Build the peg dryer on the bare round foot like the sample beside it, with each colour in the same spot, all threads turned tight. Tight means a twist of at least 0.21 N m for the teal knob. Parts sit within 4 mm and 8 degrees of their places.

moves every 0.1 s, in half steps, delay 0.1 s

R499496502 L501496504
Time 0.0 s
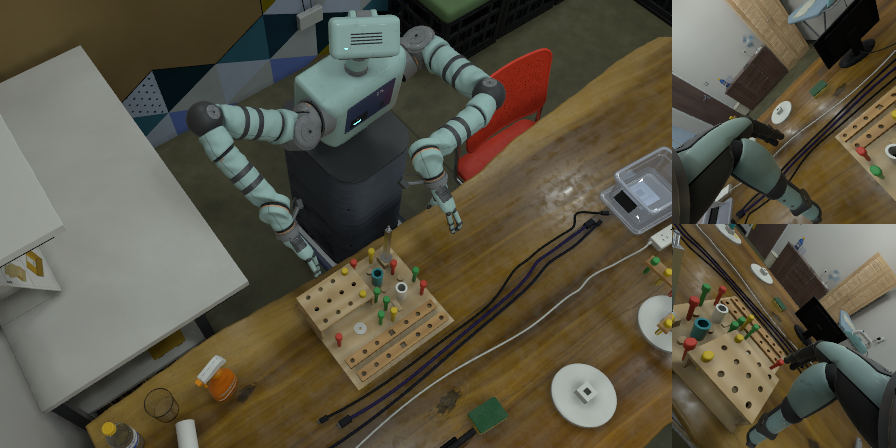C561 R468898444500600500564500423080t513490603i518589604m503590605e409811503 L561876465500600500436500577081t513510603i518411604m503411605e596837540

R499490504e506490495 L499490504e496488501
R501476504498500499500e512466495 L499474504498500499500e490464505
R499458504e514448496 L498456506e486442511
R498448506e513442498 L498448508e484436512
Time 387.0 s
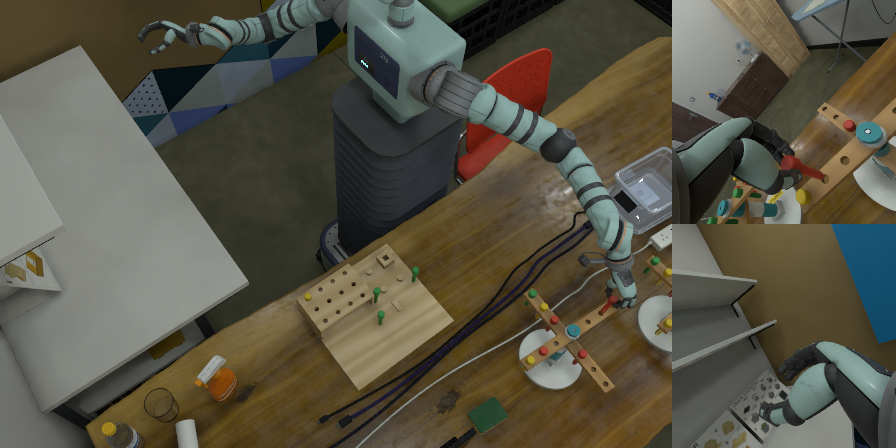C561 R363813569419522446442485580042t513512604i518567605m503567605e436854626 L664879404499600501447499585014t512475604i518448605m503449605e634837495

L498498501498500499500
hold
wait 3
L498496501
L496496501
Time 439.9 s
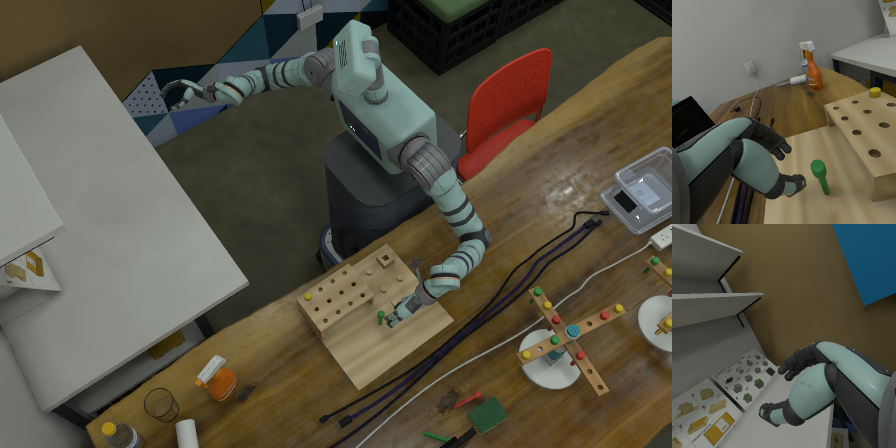C561 R363870569419523446442485580042t513512604i518567605m503567605e428912629 L526924416461590519560509579031t513482604i518439605m503439605e593928476

hold
hold
hold
hold
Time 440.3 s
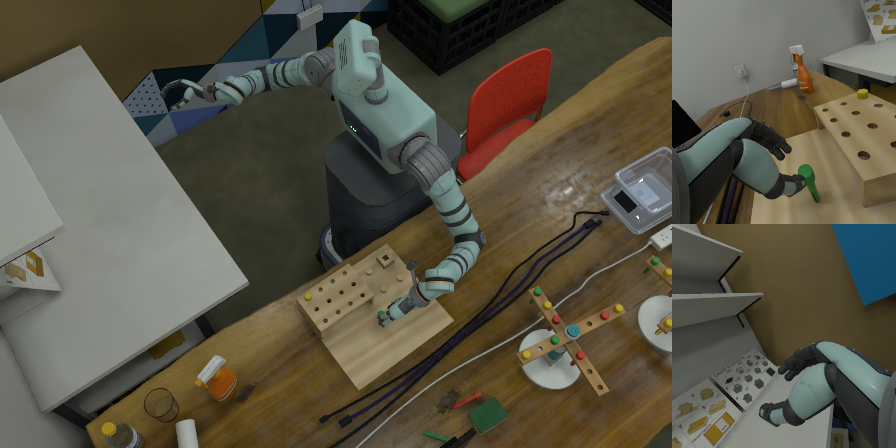C561 R363870569419523446442485580042t513512604i518567605m503567605e428912629 L523927417461590521564510577031t513482604i518439605m503439605e590929476

hold
L502500501
hold
L502498501
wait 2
L496514507
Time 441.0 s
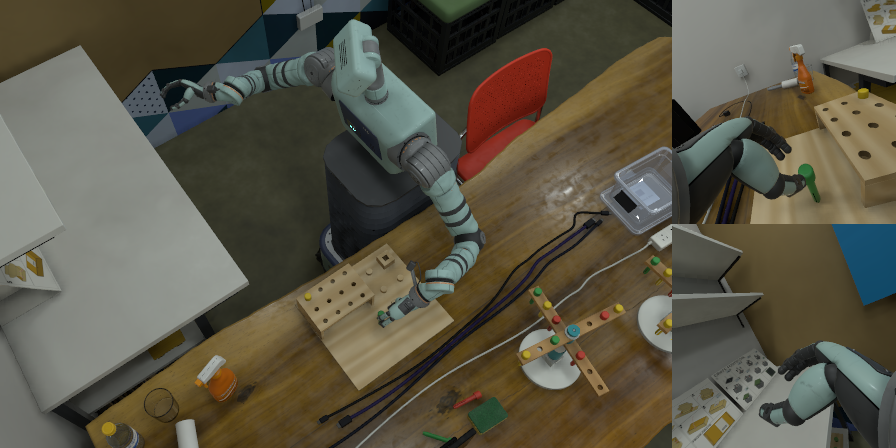C561 R363870569419523446442485580042t513512604i518567605m503567605e428912629 L523927417461589521563510577031t513482604i518439605m503439605e590929476

L490528512
L488532511
L489526509
L494514507
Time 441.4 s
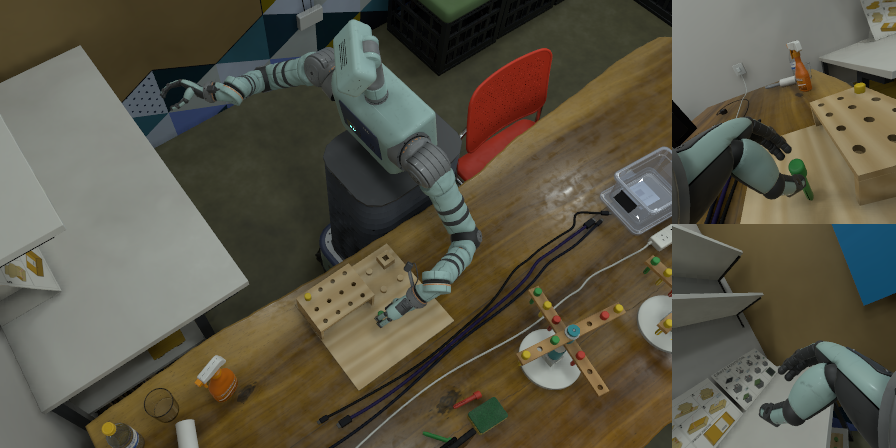C561 R363870569419523446442485580042t513512604i518567605m503567605e428912629 L522932418461589521563510577031t513482604i518439605m503439605e588932480

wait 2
L502498501
Lt500498500i500502500m500502500
Lt500492500i500508500m500508500
Lt500496500i500505500m500504500
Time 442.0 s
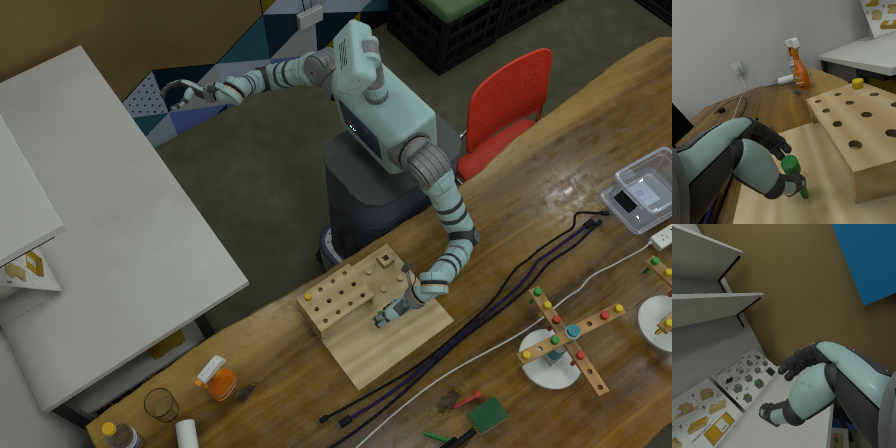C561 R363870569419523446442485580042t513512604i518567605m503567605e428912629 L521934419461589521563510577030t513482604i518439605m503439605e587933481

Lt500495500m500501500
Lt500500501i500501500m500502500
Lt500497500i500504500m500505500
Lt500496500m500505500
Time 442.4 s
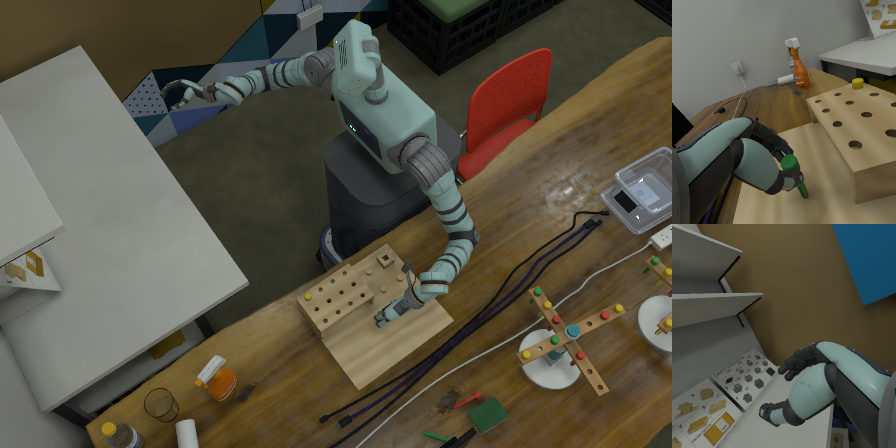C561 R363870569419523446442485580042t513512604i518567605m503567605e428912629 L521934419461589521563510577020t513477605i517445605m503444605e587933481

Lt500495500i500504500m500505500
Lt500496499i500501500m500500499
Lt500493498i500503499m500501499
Lt501489496i500506497m500502498
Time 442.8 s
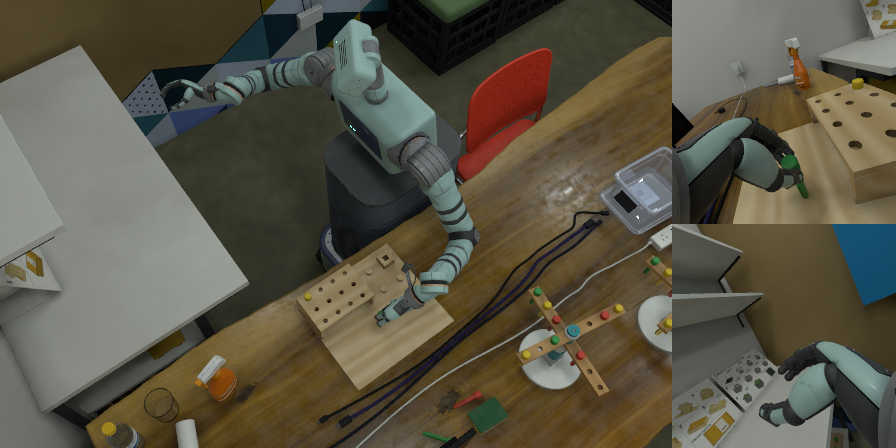C561 R363870569419523446442485580042t513512604i518567605m503567605e428912629 L521934419461589521563510577016t513475605i518447606m503447605e587933481

hold
L501492502t501489497i500507498m500505499
L501466502t501490497e506492481
L502436501e518476461
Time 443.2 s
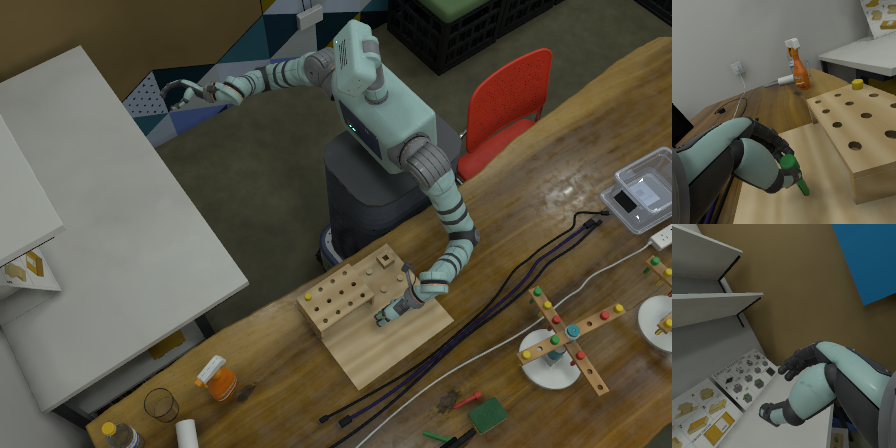C561 R363870569419523446442485580042t513512604i518567605m503567605e428912629 L521933419461590521563510577014t513474604i518447605m503447605e587933481

L502404499i499507498e533454437
L502378499e542432421
L506372500e542416419
L513376498500498500500e540410428
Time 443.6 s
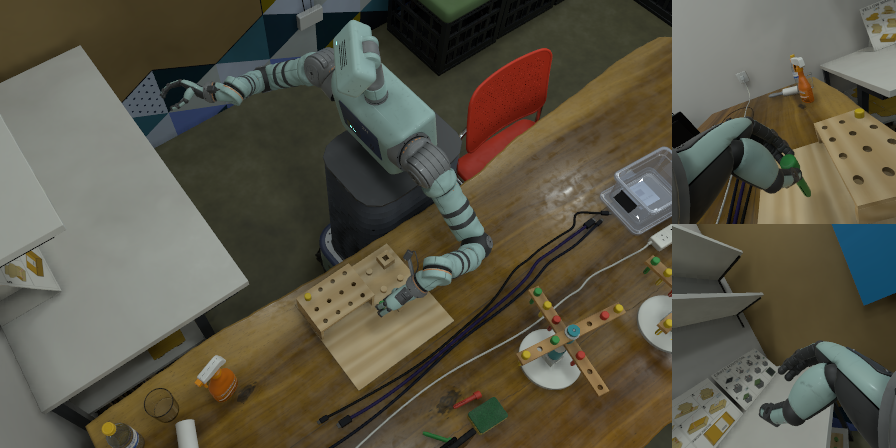C561 R363870569419523446442485580042t513512604i518567605m503567605e428912629 L521911419461590521563510577014t513474604i518447605m503447605e594923468

L532392489500488500500e539420453
L556412479499478502500e539438482
L584434468499466502500e541458510
L606452458500456500500e541472524
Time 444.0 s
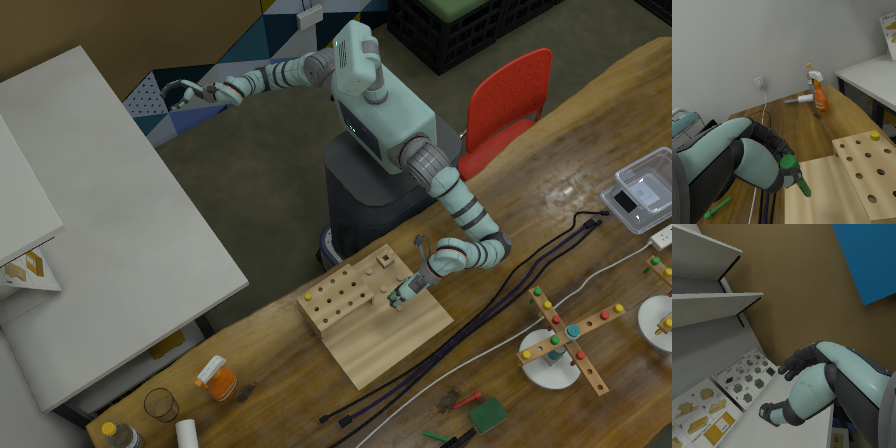C561 R363870569419523446442485580042t513512604i518567605m503567605e428912629 L533889414458590514550510586014t513474604i518447605m503447605e605904459

L617462455500454500500e537480530
L620468454500454500500e531482528
L620468452500452500500e527482522
L620468452499452498500e523478515
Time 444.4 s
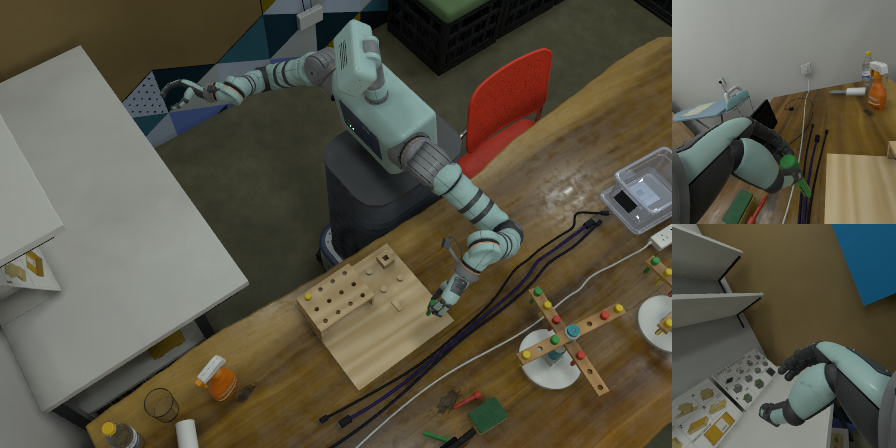C561 R363870569419523446442485580042t513512604i518567605m503567605e428912629 L555882404455589502522510597014t513474604i518447605m503447605e611900464

L620468452499452498500e518476509
L620468452501452498500e515476504
L622468452501450498500e511476499
L622468452499450498500
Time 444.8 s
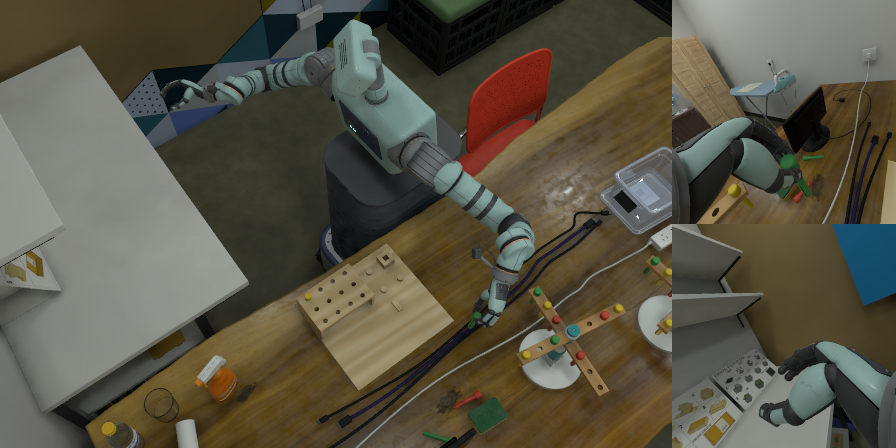C561 R363870569419523446442485580042t513512604i518567605m503567605e428912629 L580875392457589486487509599014t513474604i518447605m503447605e615895466

L620468452499452498500
L620468454499450498500
L620468454499450498500e495466476
L620468452499450498500
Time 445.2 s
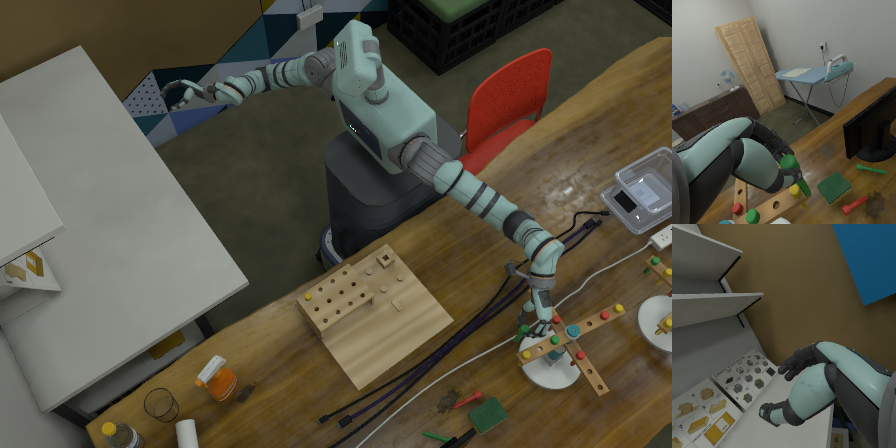C561 R363870569419523446442485580042t513512604i518567605m503567605e428912629 L606868381465590472453509588014t513474604i518447605m503447605e617887463

L620468452499450498500
L620468454499450498500
L620468454499450498500
L618472453499452498500
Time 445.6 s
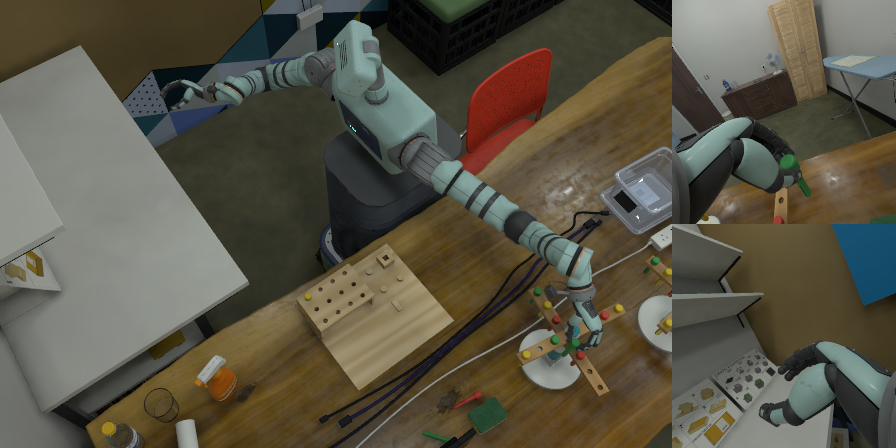C561 R363870569419523446442485580042t513512604i518567605m503567605e428912629 L632861369476589462426508566014t513474604i518447605m503447605e614876456

L602486459499454496500
L587500467499456496500
L567530478499468496500
L548564487499484496500
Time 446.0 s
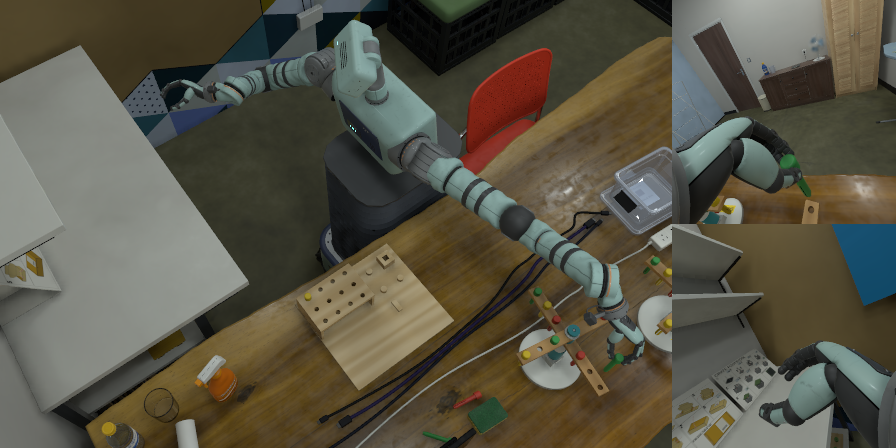C561 R363870569419523446442485580042t513512604i518567605m503567605e428912629 L652860359489589457409508540014t513474604i518447605m503447605e606856449

L535594494
L519614499
L505604504
L499578504
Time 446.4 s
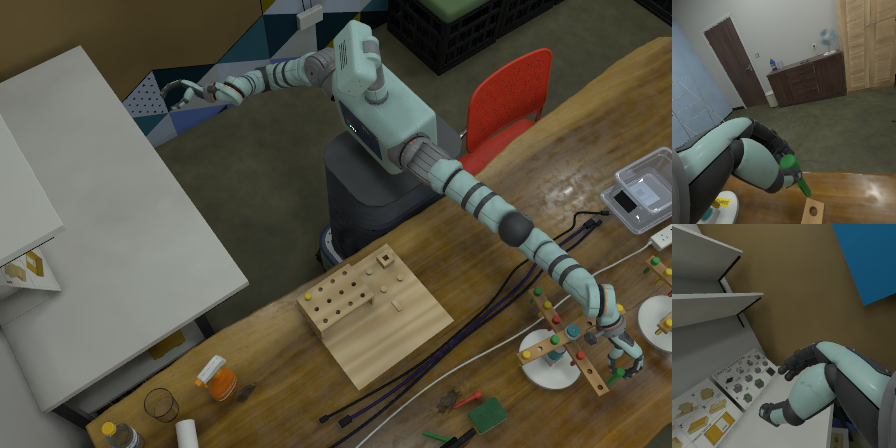C561 R363870569419523446442485580042t513512604i518567605m503567605e428912629 L658881358492590456407510536014t513474604i518447605m503447605e607864449

L499542504
L501512504
L500500506t500490498m501505498
L501498504
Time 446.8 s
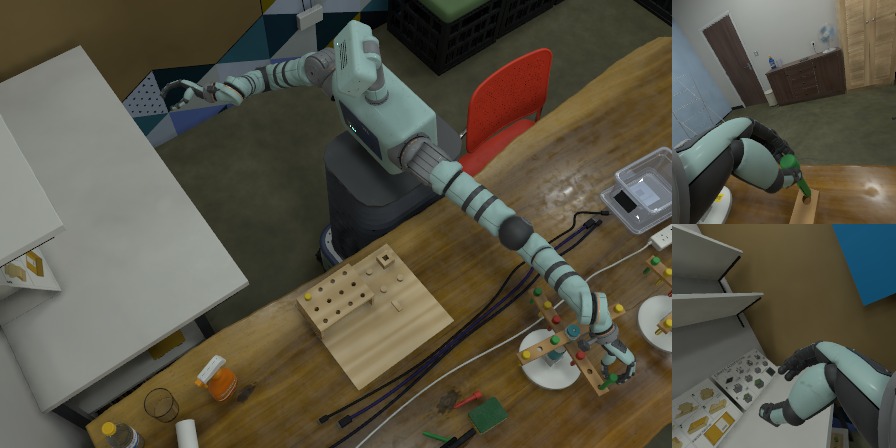C561 R363870569419523446442485580042t513512604i518567605m503567605e428912629 L657889358493589456407510536014t513474604i518447605m503447605e609873451

hold
L499498502502500499500
L497500503507500496500
L497500503508500494500
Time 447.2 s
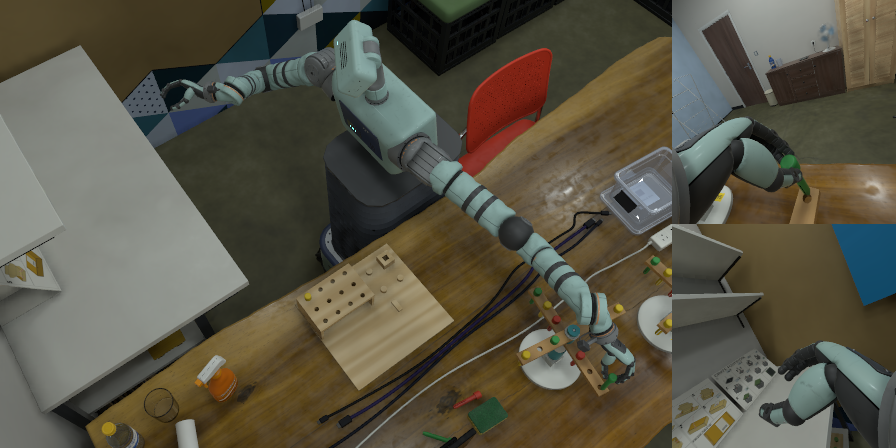C561 R363870569419523446442485580042t513512604i518567605m503567605e428912629 L657890358493590458407510536014t513474605i518448605m504448605e609873451

L497500503508500494500
L499504504
L501510502
L501508502
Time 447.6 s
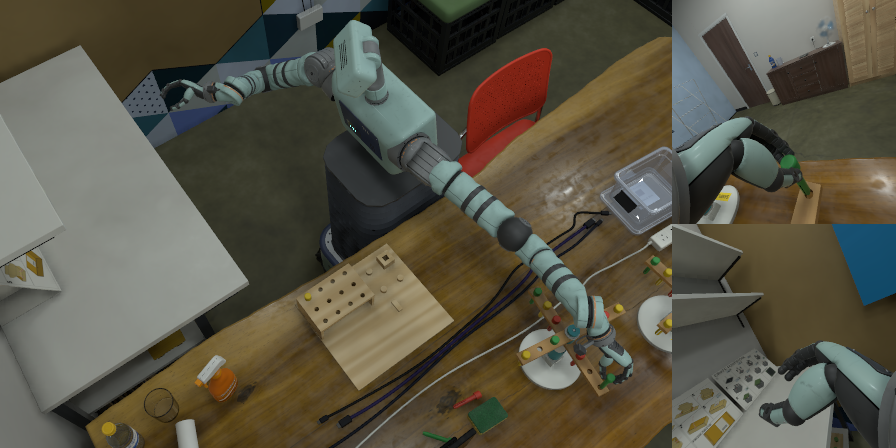C561 R363870569419523446442485580042t513512604i518567605m503567605e428912629 L657891358496592462408511537014t513474605i518448605m504448605e608873450

hold
hold
hold
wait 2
L500494506
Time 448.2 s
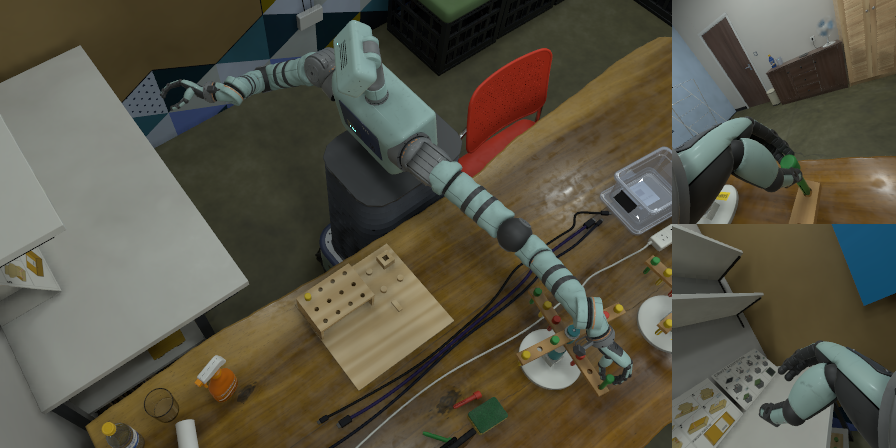C561 R363870569419523446442485580042t513512604i518567605m503567605e428912629 L657893358496592462408511537014t513474605i518448605m504448605e608873450

hold
hold
hold
L499520502e505508506
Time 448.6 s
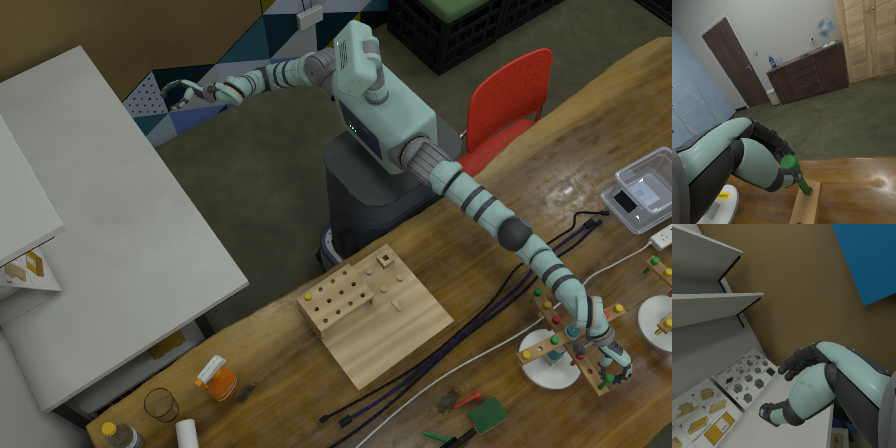C561 R363870569419523446442485580042t513512604i518567605m503567605e428912629 L657892358496592462408511537014t513474605i518448605m504448605e609874450

L501544502
L503552503500500500500
L501552502t501489497m500504498
L501544504
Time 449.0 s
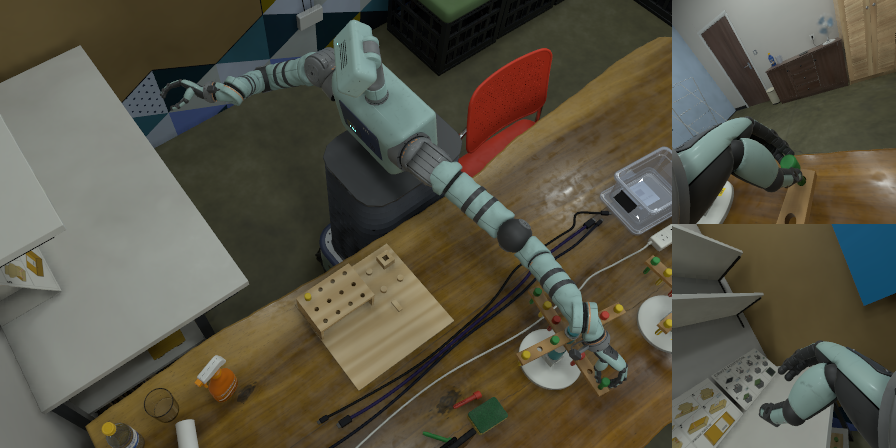C561 R363870569419523446442485580042t513512604i518567605m503567605e428912629 L657902358496592462408511537014t513474605i518448605m504448605e609877451

L499532504
L499514502
hold
L501496504
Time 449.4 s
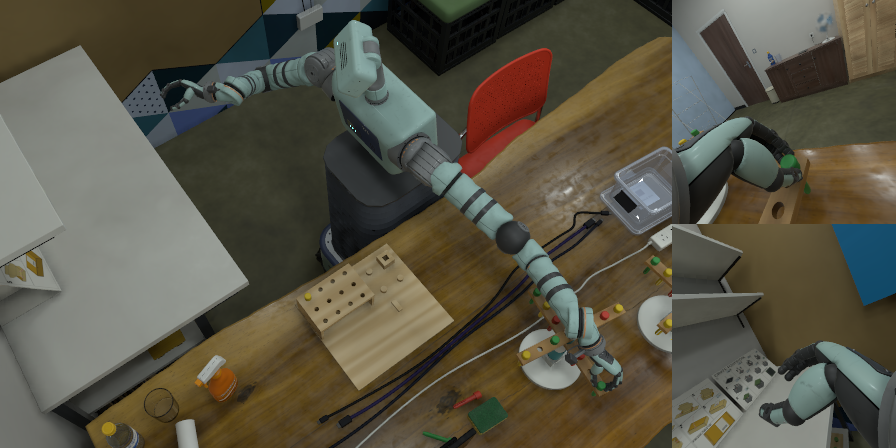C561 R363870569419523446442485580042t513512604i518567605m503567605e428912629 L657908358496592462408512537014t513474605i518448605m504448605e609881452

hold
Lt501492498i500505499m500503499
Lt500497500i500502500m500501500
Lt500501500i500499500m500499500
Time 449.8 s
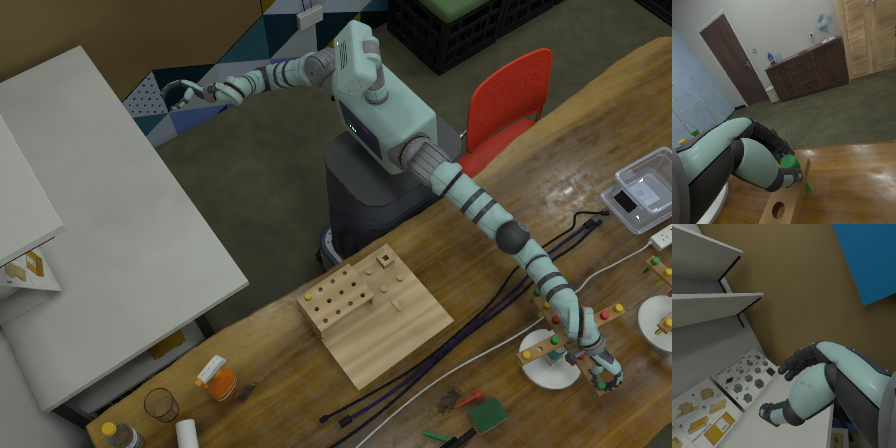C561 R363870569419523446442485580042t513512604i518567605m503567605e428912629 L657908358496592462408511537014t513474605i518447605m503447605e609881452

Lm500499500
Lt500502500i500498500m500498500
Lt500503500i500498500m500497500
Lt499507500i500494500m500494500
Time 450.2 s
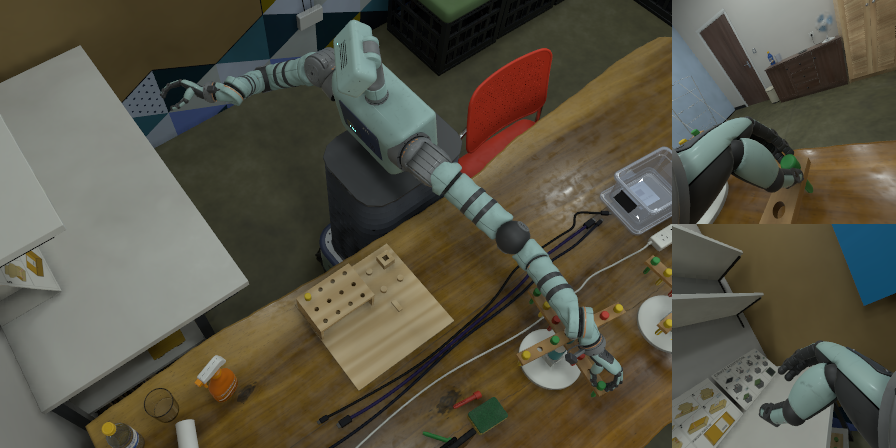C561 R363870569419523446442485580042t513512604i518567605m503567605e428912629 L657908358496592462408511537017t514475605i518445605m503445605e609881452

Lt499510500i500493500m500494500
Lt499510499i500495500
Lt499508499
Lt499504499
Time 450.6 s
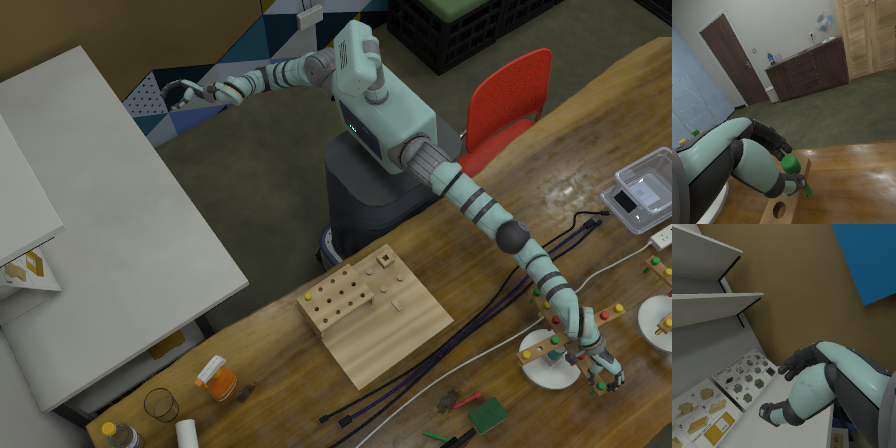C561 R363870569419523446442485580042t513512604i518567605m503567605e428912629 L657908358496592462408511537032t513484605i518439605m503439605e609881452

Lt500499500
L501490504t500497501
L502466513
L503438520t500498500
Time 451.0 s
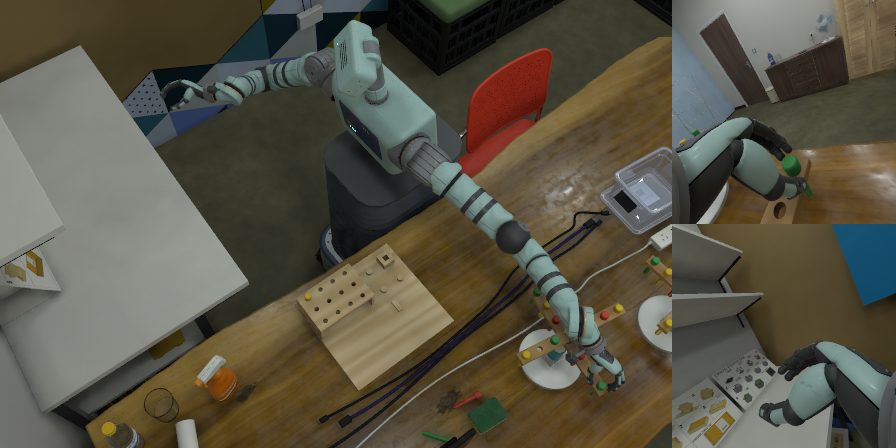C561 R363870569419523446442485580042t513512604i518567605m503567605e428912629 L657907359496592462408511537033t513484604i518439605m503439605e609881452

L499406516
L495384509
L476394510501504498500
L454422516502510499500
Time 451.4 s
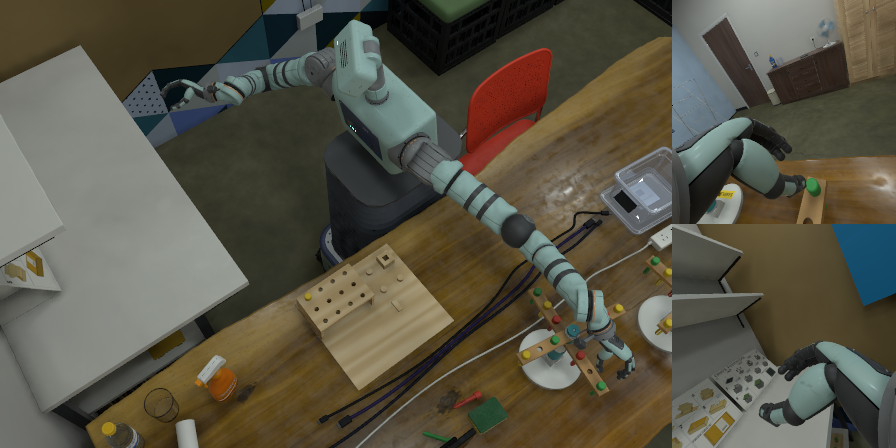C561 R363870569419523446442485580042t513512604i518567605m503567605e428912629 L655884362496592462408512538031t513483604i518439605m503439605e611873453

L426460524502520499500
L401496534502528499500e524556540
L384516539505532497500e518562539
L378522541507534498500e509556532
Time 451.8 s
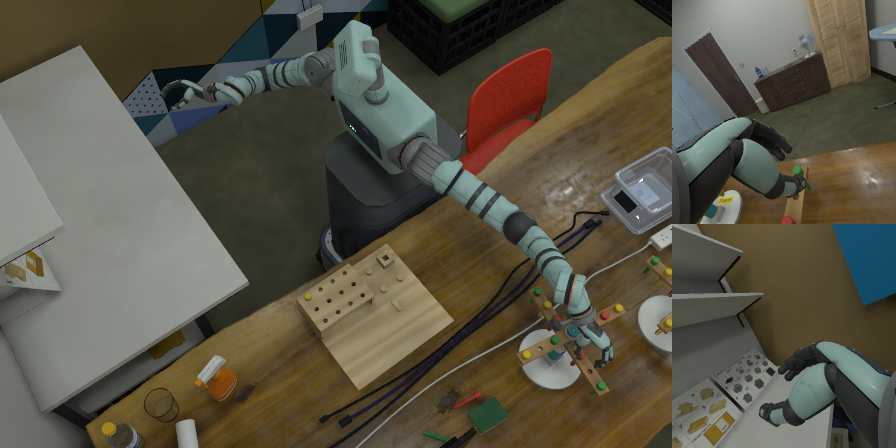C561 R363870569419523446442485580042t513512604i518567605m503567605e428912629 L635881368492593465417513554031t513483604i518439605m503439605e615883460

L376524541506536500500
L374526540506536500500
L374526540506534500500
L376526541506534502500
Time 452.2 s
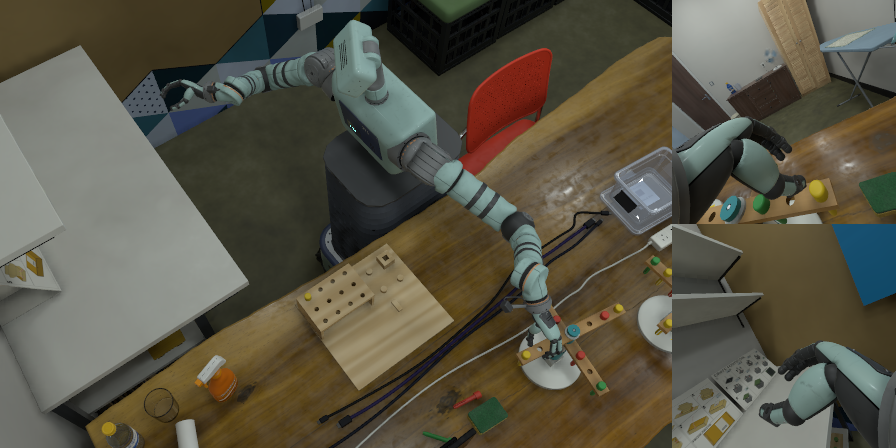C561 R363870569419523446442485580042t513512604i518567605m503567605e428912629 L611886376487595471431513572031t513483604i518439605m503439605e616890464

L376526541506536502500
L376524541506536500500
L375526543506534500500
L374526545506534500500
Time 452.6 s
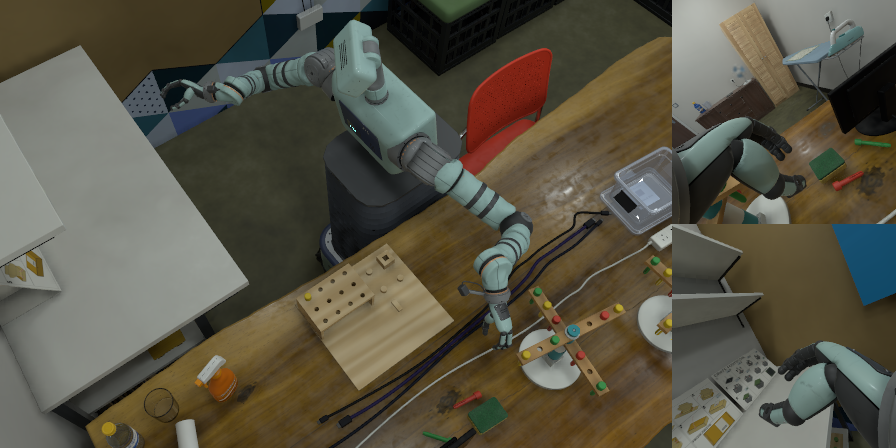C561 R363870569419523446442485580042t513512604i518567605m503567605e428912629 L584892385483596478452511587031t513483604i518439605m503439605e616894467

L376524545506534500500
L376524547504534499500
L375524549502534499500e480494469
L375524549502534499500e474494461
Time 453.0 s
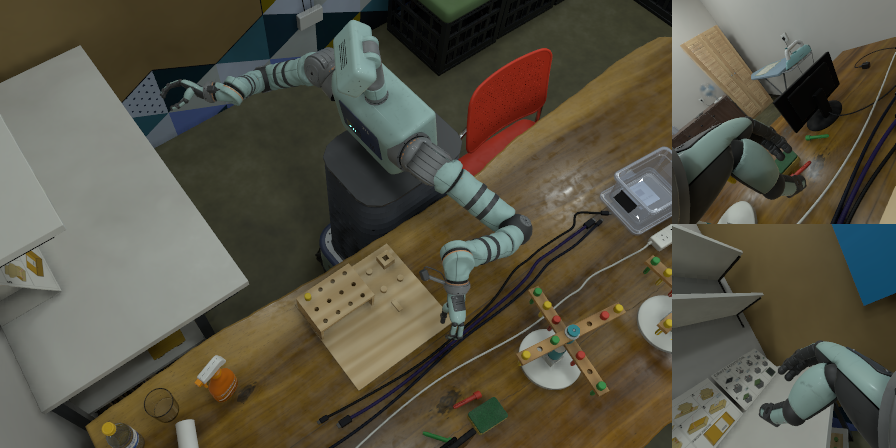C561 R363870569419523446442485580042t513512604i518567605m503567605e428912629 L557898395481597485475510596031t513483604i518439605m503439605e615892464

L375524549502532499500
L377524550503532497500
L377524552503534497500
L376524553502534499500e444462436
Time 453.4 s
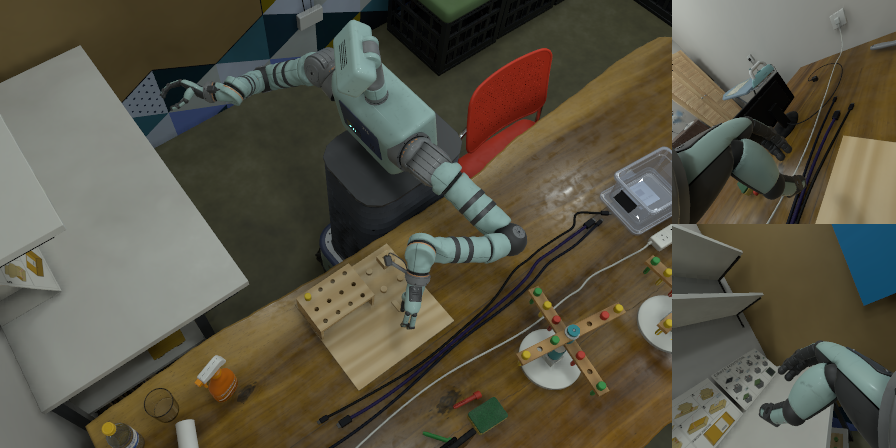C561 R363870569419523446442485580042t513512604i518567605m503567605e428912629 L531903406482598491498509600031t513483604i518439605m503439605e609887454

L376522555502532499500e435454431
L377522556502532499500e422448431
L380522555503532497500e404476437
L380520553503532497500e393526446
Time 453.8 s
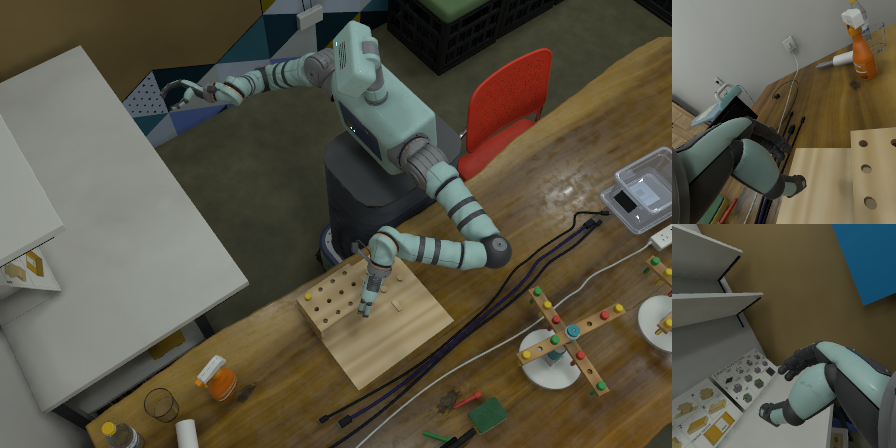C561 R363870569419523446442485580042t513512604i518567605m503567605e427912629 L504909417483599495522508597031t513483604i518439605m503439605e594876439

L378520554502532499500e383562458
L378522554502534499500e376578474
L382526553502532499500
L396530549502528499500
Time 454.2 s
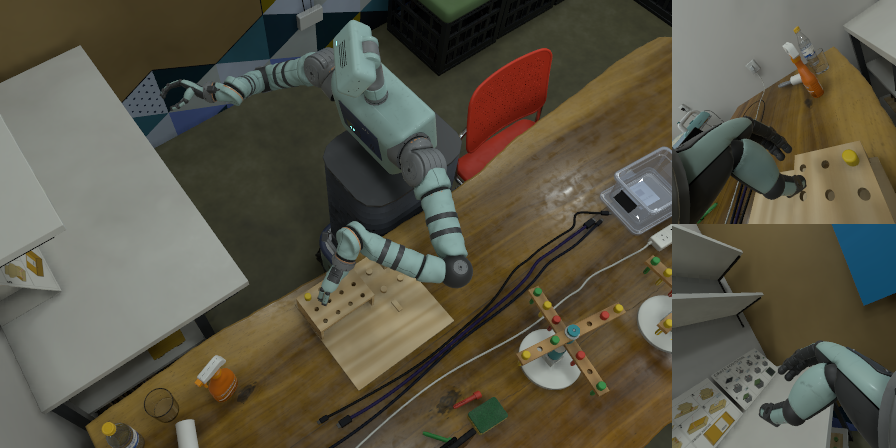C561 R363870569419523446442485580042t513512604i518567605m503567605e428912629 L479914428486599500544506590031t513483604i518439605m503439605e569886430

L437540532501518498500
L477546516
L496530505
hold
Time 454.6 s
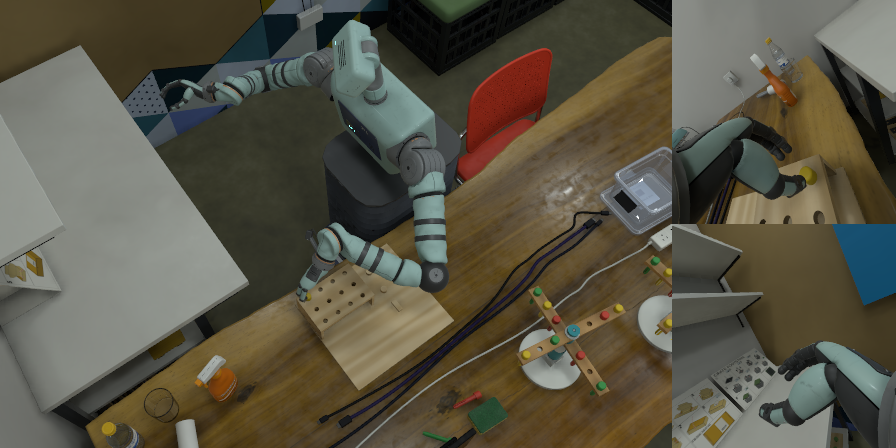C561 R362871570419523446442485580042t513512604i518567605m503567605e428912629 L467923434488599502553505585031t513483604i518439605m503439605e555897431

hold
hold
hold
hold
L502498501
